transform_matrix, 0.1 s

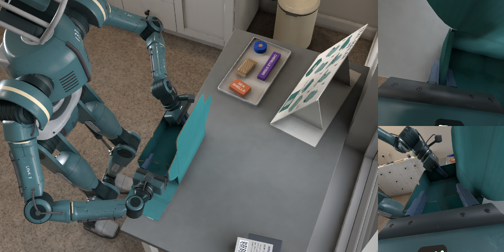R 423 -100 859, 10 98 -16, 99 -10 -1, 74. L 463 103 806, 51 -7 -86, -13 -99 1, 10. Base. Camera 842 -841 2322, -21 52 -83, 95 30 -5
right matrix: 0.023 0.995 0.101 0.423 0.156 -0.103 0.982 -0.100 0.987 -0.007 -0.158 0.859; gripper: 0.074
left matrix: 0.851 -0.125 0.510 0.463 -0.104 -0.992 -0.070 0.103 0.515 0.006 -0.857 0.806; gripper: 0.010
base: 0.000 0.000 0.000

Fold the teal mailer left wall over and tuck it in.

right matrix: 0.036 0.995 0.097 0.422 0.176 -0.102 0.979 -0.102 0.984 -0.018 -0.179 0.848; gripper: 0.075
left matrix: 0.854 -0.126 0.506 0.464 -0.102 -0.992 -0.075 0.103 0.511 0.012 -0.859 0.795; gripper: 0.008
